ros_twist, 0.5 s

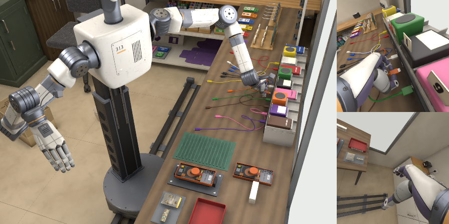R 360 -479 371, 0 0 -100, 100 0 0, 96, tips 15 -12 123, 21 106 124, 4 106 125, -13 107 122, -28 104 102. L 425 629 25, 30 21 -93, 49 -87 -4, 4, tips 18 -33 106, 18 -59 108, 6 -44 64, -10 -43 57, -22 -41 51. Base. Camera 1218 -695 1237, -58 47 -66, 67 74 -6

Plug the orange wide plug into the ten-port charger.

right_twist: {linear: {x: 0.000, y: 0.000, z: 0.000}, angular: {x: 0.00, y: 0.00, z: 0.00}}
right_gripper: {position: 0.096}
right_thumb: {thumb_x: 0.000, thumb_y: 0.000, thumb_z: 0.000}
right_index: {index_x: 0.000, index_y: 0.000, index_z: 0.000}
right_middle: {middle_x: 0.000, middle_y: 0.000, middle_z: 0.000}
right_ring: {ring_x: 0.000, ring_y: 0.000, ring_z: 0.000}
right_little: {little_x: 0.000, little_y: 0.000, little_z: 0.000}
left_twist: {linear: {x: 0.018, y: 0.009, z: 0.000}, angular: {x: 0.00, y: 0.00, z: 0.00}}
left_gripper: {position: 0.000}
left_thumb: {thumb_x: 0.000, thumb_y: 0.000, thumb_z: 0.000}
left_index: {index_x: 0.000, index_y: 0.000, index_z: 0.000}
left_middle: {middle_x: 0.000, middle_y: 0.000, middle_z: 0.000}
left_ring: {ring_x: 0.000, ring_y: 0.000, ring_z: 0.000}
left_little: {little_x: 0.000, little_y: 0.000, little_z: 0.000}
cmd_vel: {linear: {x: 0.000, y: 0.000}, angular: {z: 0.000}}
